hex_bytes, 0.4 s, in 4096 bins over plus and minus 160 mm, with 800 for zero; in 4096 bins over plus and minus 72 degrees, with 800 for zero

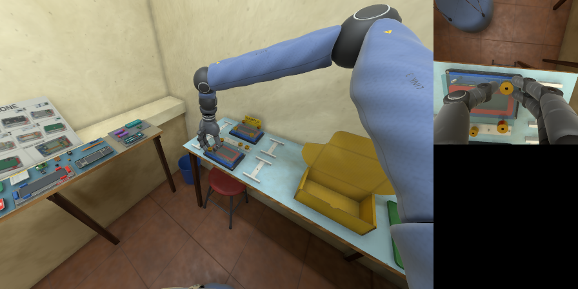R -36 514 581, 0 100 0, -81 0 59, 25, tips 0 -26 176, 15 21 178, -15 24 177. Base. Camera 580, 0 64 76, 100 0 0

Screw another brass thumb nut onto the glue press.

7F08097FE8017FE3A3D068007F2801800815800800800800800800800
